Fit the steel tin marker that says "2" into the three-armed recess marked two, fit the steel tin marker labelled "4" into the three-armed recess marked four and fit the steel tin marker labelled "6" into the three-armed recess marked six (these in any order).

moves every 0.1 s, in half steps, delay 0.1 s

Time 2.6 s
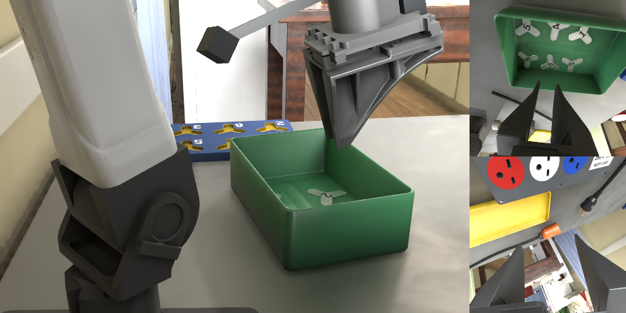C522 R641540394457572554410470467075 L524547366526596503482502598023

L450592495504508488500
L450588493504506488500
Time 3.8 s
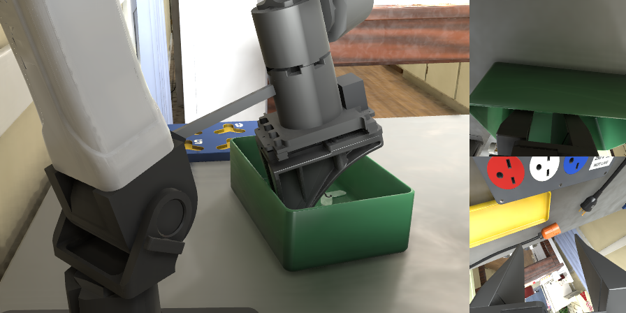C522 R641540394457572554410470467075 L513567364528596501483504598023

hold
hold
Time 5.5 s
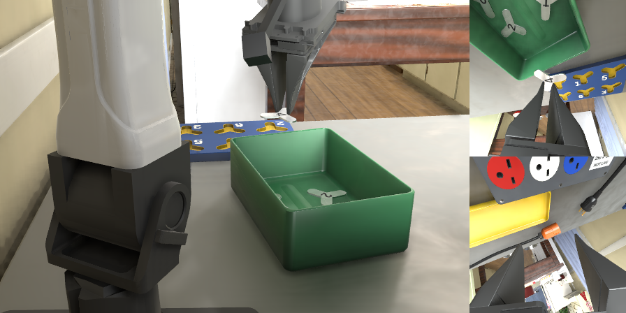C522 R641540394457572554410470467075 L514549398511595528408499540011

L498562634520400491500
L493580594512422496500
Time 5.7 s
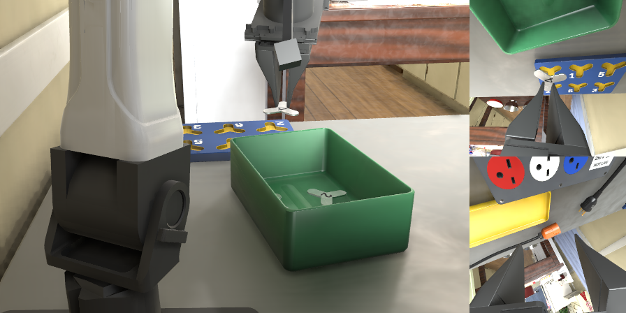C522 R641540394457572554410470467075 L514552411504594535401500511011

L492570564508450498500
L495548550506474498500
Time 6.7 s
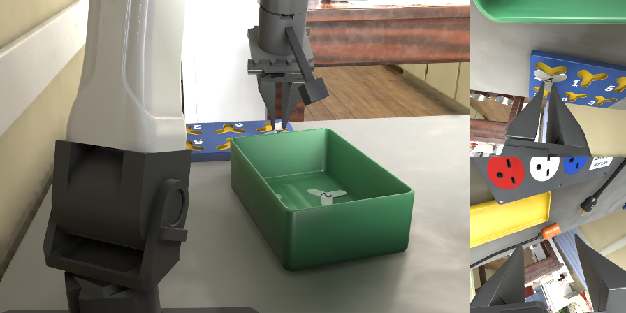C522 R641540394457572554410470467075 L513561418499593537400501493011

L499518520504496504500
L497526518502496504500
L494534514498496506500
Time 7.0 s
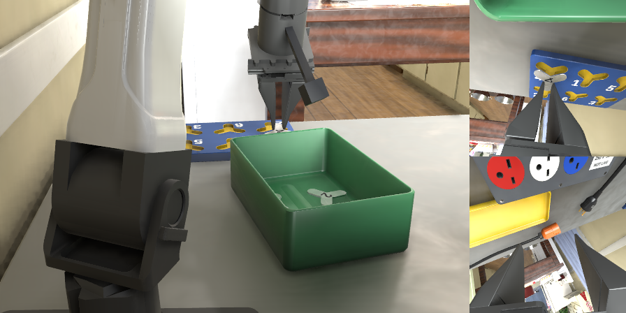C522 R641540394457572554410470467075 L513562419498593537400501493011

L496534500492498504500
L496532488486498502500
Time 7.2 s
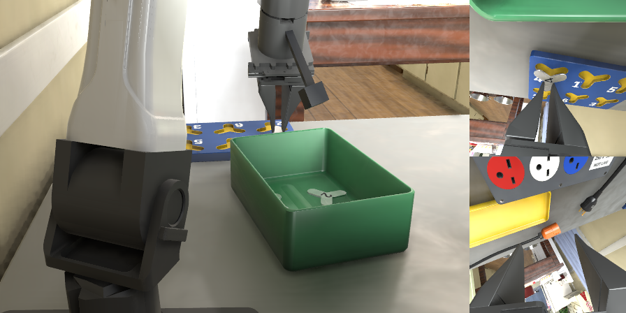C522 R641540394457572554410470467075 L513563419498593537400500493011

L498526486
hold
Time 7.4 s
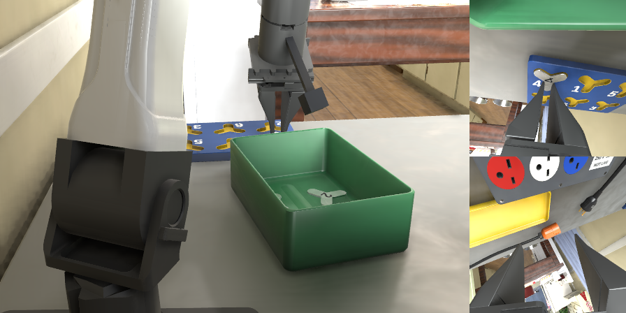C522 R641540394457572554410470467075 L513565418497594535400499493011

hold
L498516488490498500510
L498516488490498500506
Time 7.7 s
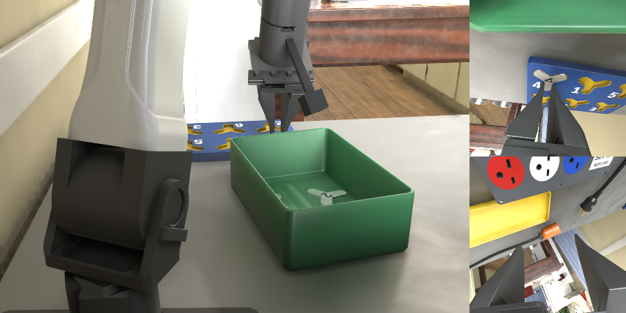C522 R641540394457572554410470467075 L513565418497594534400500493011

hold
hold
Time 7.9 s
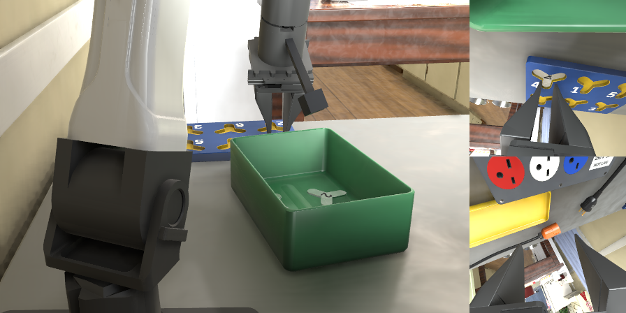C522 R641540394457572554410470467075 L513565418497594534400500493017

L498510490492500500500
L500472492500502502500
L502432486508506506500
L507410450514508508500
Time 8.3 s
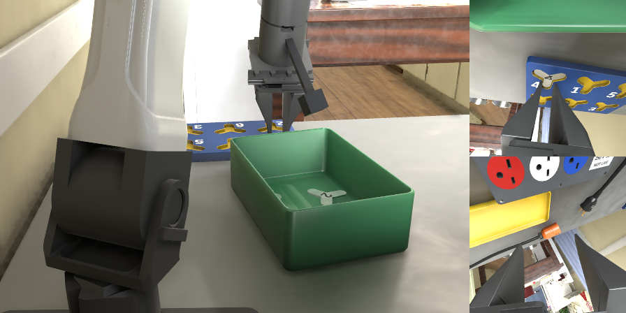C522 R641540394457572554410470467075 L513565418497594534400500493017

L512396414522512507506
L529392389532514503500
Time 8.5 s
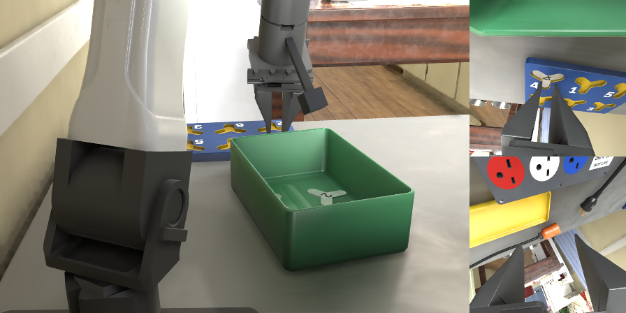C522 R641540394457572554410470467075 L513563417496594534400498494017

L534416369534516499500
L532454359532514497500
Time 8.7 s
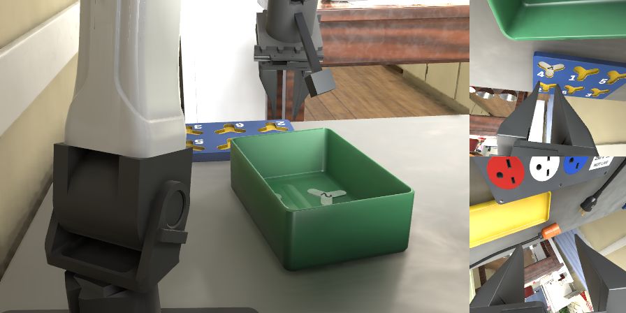C522 R641540394457572554410470467075 L517551408500590545400499501023

L530484359530512497500
L526502373528510495500
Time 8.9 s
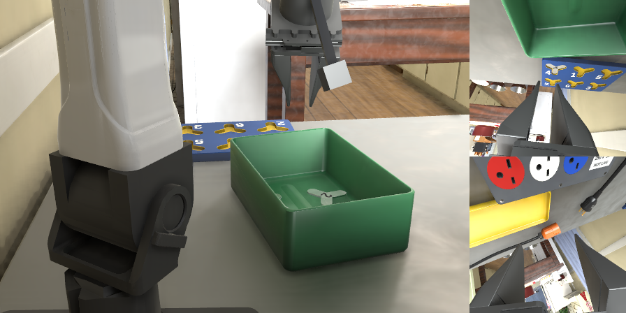C522 R641540394457572554410470467075 L519548400502587549400500505023

L525508395524508493500
L516512428520504493500
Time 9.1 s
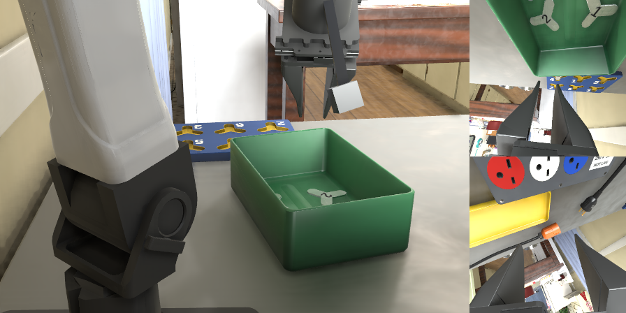C522 R641540394457572554410470467075 L522548386507584553401500513023

L511516456514502496500
L503514478
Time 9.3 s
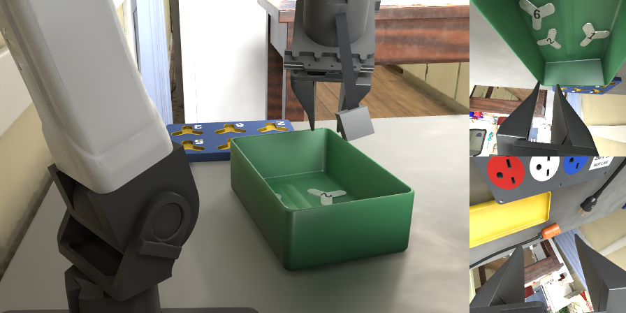C522 R641540394457572554410470467075 L524549381509583555401500516023

hold
hold
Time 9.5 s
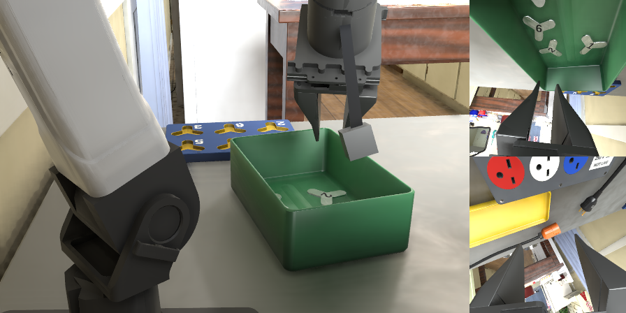C522 R641540394457572554410470467075 L524551377510582556402500517023

hold
hold
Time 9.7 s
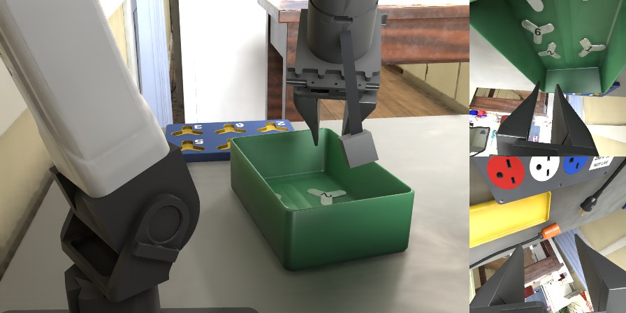C522 R641540394457572554410470467075 L524551377509582557401499517023

hold
L508526506506498494500
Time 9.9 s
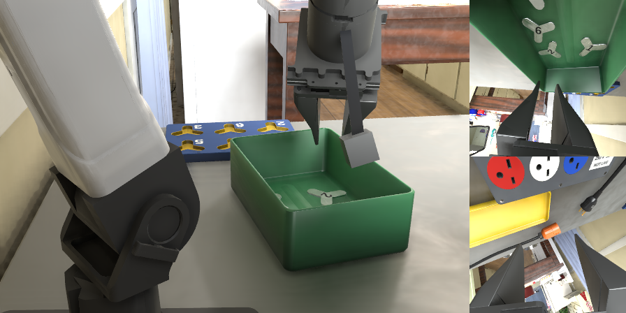C522 R641540394457572554410470467075 L524551378509582557401500516023

L512554508508500492500
L510576506
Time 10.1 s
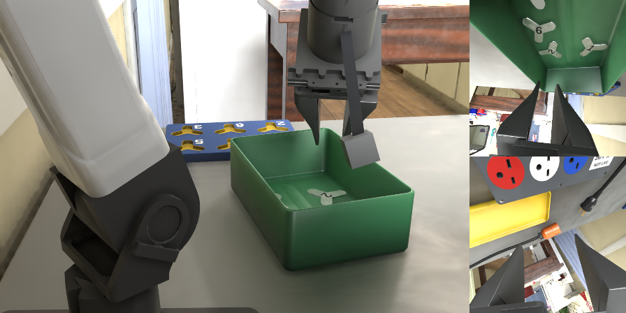C522 R641540394457572554410470467075 L524552378510581557401500516023

L506582502506498492500
L506570504506498494500
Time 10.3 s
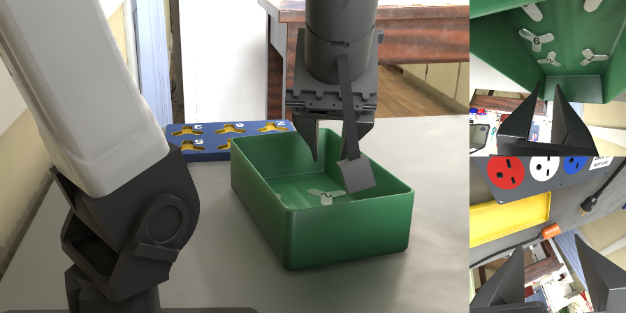C522 R641540394457572554410470467075 L524557377510581558401501516023

L506554504504498494500
L508538506
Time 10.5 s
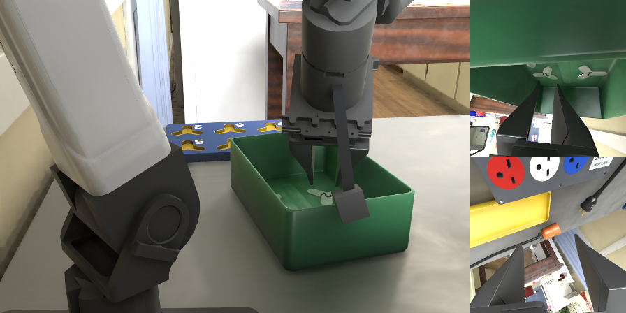C522 R641540394457572554410470467075 L523564377510581558401501516023

L508528506504498496500
L504526504
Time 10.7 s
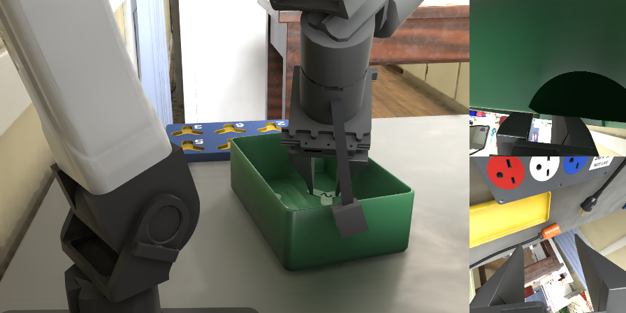C522 R641540394457572554410470467075 L523565377511581558401501516023

L500528500
L498524500500498500500
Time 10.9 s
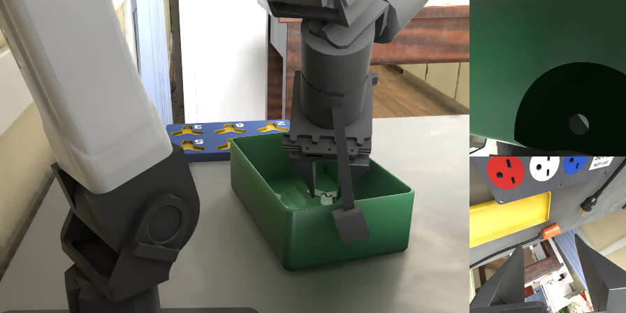C522 R641540394457572554410470467075 L524566377511580559401502516023

hold
hold
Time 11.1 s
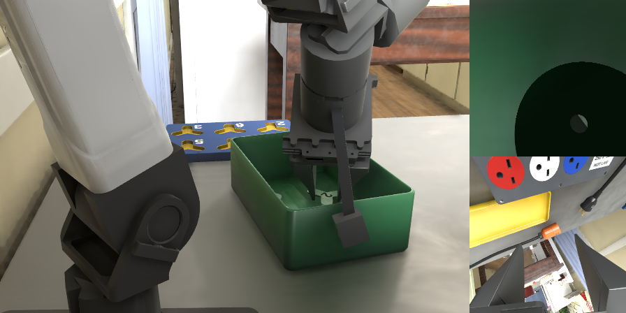C522 R641540394457572554410470467075 L524567378512580559401502516023

L496518496498498502477
hold
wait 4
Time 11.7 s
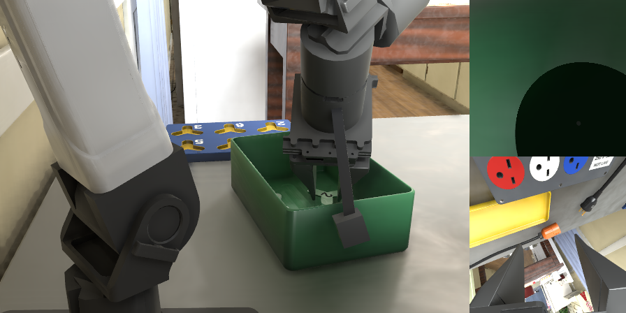C522 R641540394457572554410470467075 L524567378511580559401502516016

hold
hold
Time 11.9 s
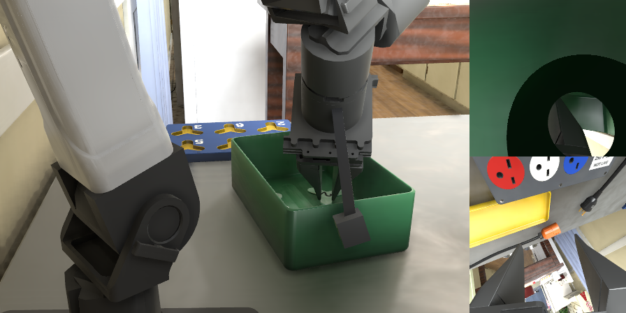C522 R641540394457572554410470467075 L524567378511580560401502516011

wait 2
L484490482486514512500
L469456477475530521500
L458408487469554523500
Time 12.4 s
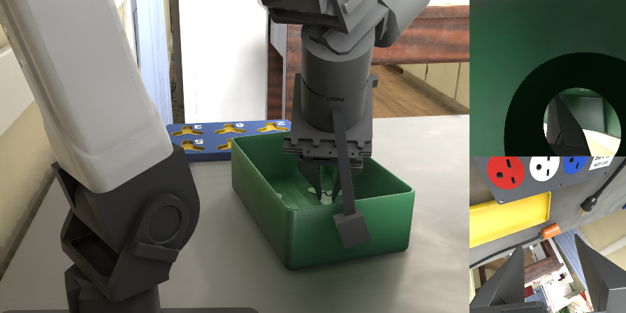C522 R641540394457572554410470467075 L524567378511580559401502517011

L450366515469574521500
L460370575472584511500
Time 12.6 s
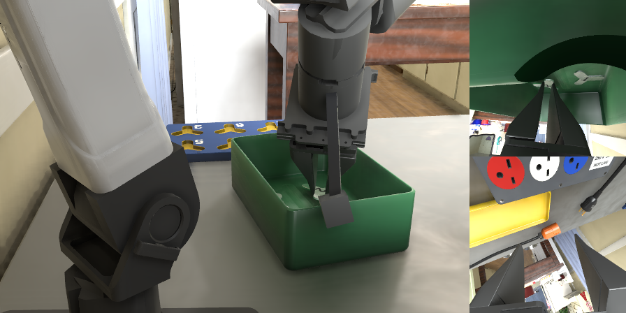C522 R641540394457572554410470467075 L520559379512585551404497527011

L470408625476590507500
L476462659476594505500
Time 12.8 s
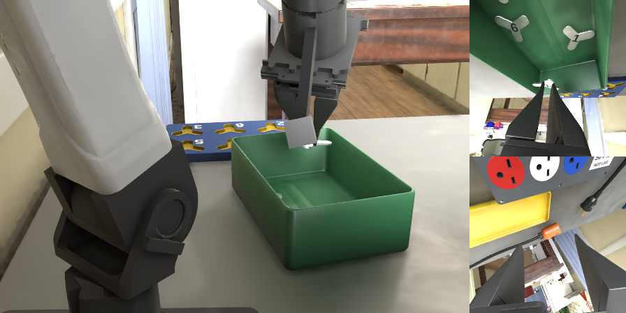C522 R641540394457572554410470467075 L518549385517586549407498537011

L483510679478596503500
L487536688492594494500
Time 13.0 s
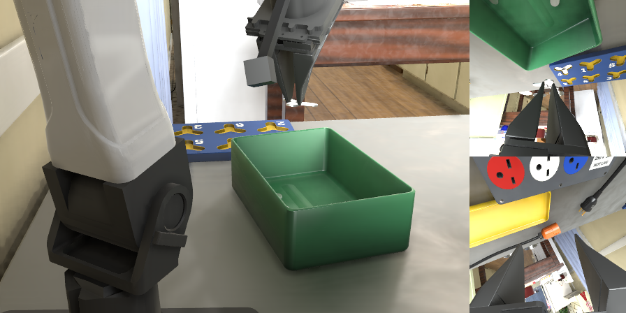C522 R641540394456572554410470467075 L515547402523589539416498554011

L489546690508588484500
L489558662515572482500
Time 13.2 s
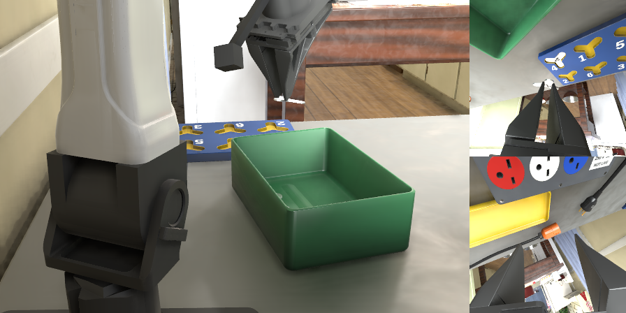C522 R641540394457572554410470467075 L514549413529590534424500565011

L489568624515556482500
L496566580512538488500
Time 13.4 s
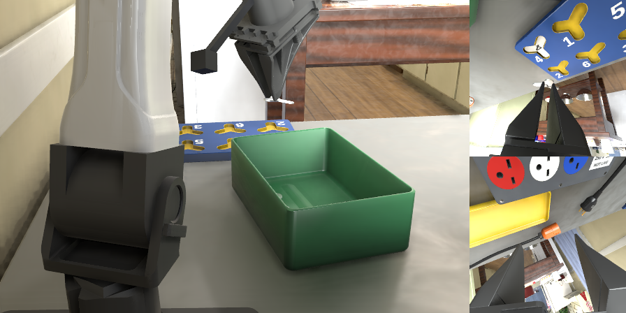C522 R641540394457572554410470467075 L512553425537588531434502575011

L501550550508522492500
L507526536
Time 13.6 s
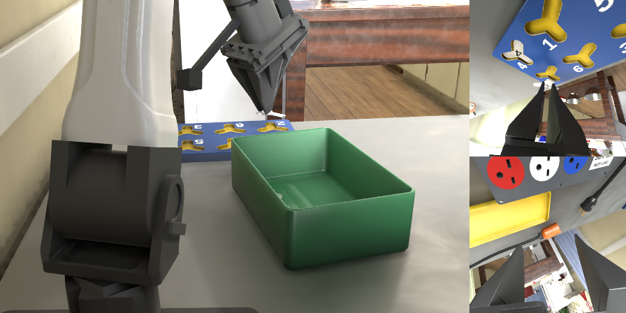C522 R641540394457572554410470467075 L510561429541587527440503580011

hold
hold
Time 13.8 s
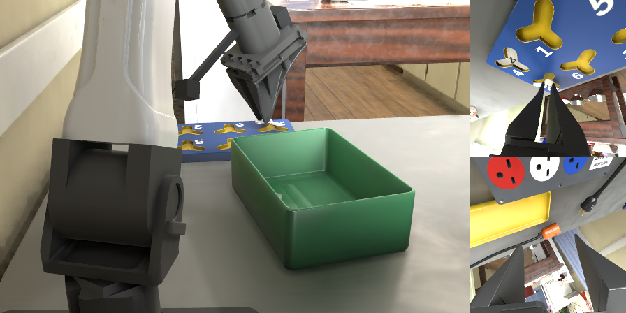C522 R641540394457572554410470467075 L510562429541587526441503581011

hold
hold
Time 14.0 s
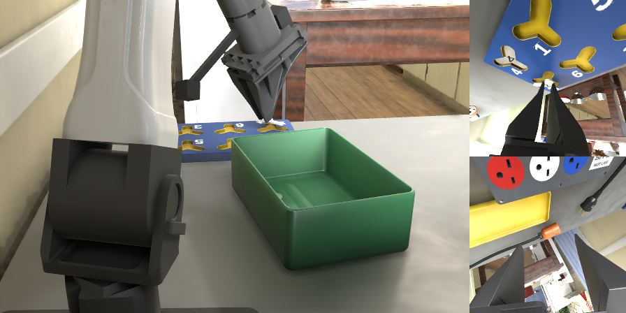C522 R641540394457572554410470467075 L510562430542587527442502581011

hold
L510506514502500494500
L512512510498498494500
L512518508496496494500
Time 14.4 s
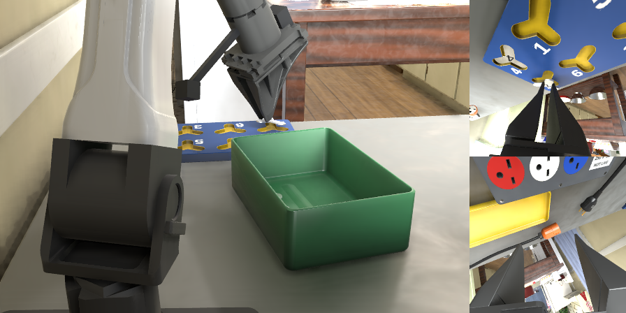C522 R641540394457572554410470467075 L510562430542586527442502581011

L510524506494496494500
L512526506
